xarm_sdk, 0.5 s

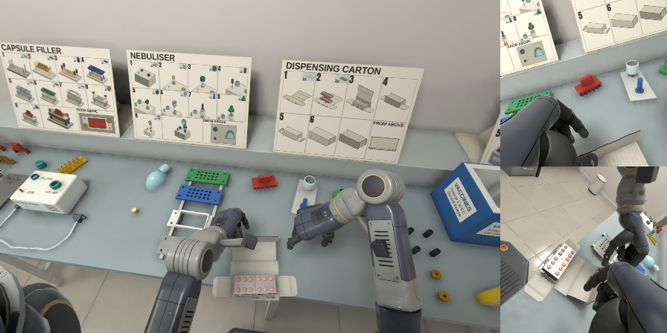R 368 -103 930, 0 -3 -100, -20 98 -3, 48, tips 15 4 124, 15 90 125, 6 43 74, -10 40 66, -22 39 60. L 392 57 902, 13 -39 -91, -99 -13 -9, 12, tips 14 -27 125, 15 -66 126, 6 -44 74, -10 -40 66, -21 -39 60. Base. Camera 110 9 1511, 65 8 -76, 13 -99 0
right.set_servo_cartesian([367.5, -103.3, 930.0, -178.1, -0.3, -168.3])
right.set_gripper_position(421)
right.move_thumb(15.1, 4.1, 124.4)
right.move_index(15.0, 89.9, 125.2)
right.move_middle(6.1, 43.3, 74.3)
right.move_ring(-9.8, 40.1, 66.1)
right.move_little(-21.6, 39.3, 59.6)
left.set_servo_cartesian([392.0, 56.7, 902.1, -174.6, -23.7, -84.6])
left.set_gripper_position(110)
left.move_thumb(14.2, -27.3, 124.9)
left.move_index(15.1, -65.9, 125.7)
left.move_middle(6.3, -43.6, 74.3)
left.move_ring(-9.7, -40.3, 66.3)
left.move_little(-21.4, -38.8, 59.8)
base.move(0.0, 0.0, 0.0)

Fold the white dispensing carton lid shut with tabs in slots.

right.set_servo_cartesian([455.1, -110.9, 932.9, -177.4, -8.7, -167.0])
right.set_gripper_position(422)
right.move_thumb(15.0, 4.1, 124.3)
right.move_middle(6.1, 43.4, 74.4)
right.move_ring(-10.7, 40.2, 66.2)
right.move_little(-21.2, 39.3, 58.9)
left.set_servo_cartesian([391.7, 57.3, 901.1, -174.5, -23.8, -84.7])
left.set_gripper_position(111)
left.move_thumb(14.1, -27.4, 124.8)
left.move_index(14.9, -65.6, 125.7)
left.move_middle(6.3, -43.5, 74.4)
left.move_ring(-9.8, -40.5, 65.6)
left.move_little(-21.2, -38.9, 59.9)
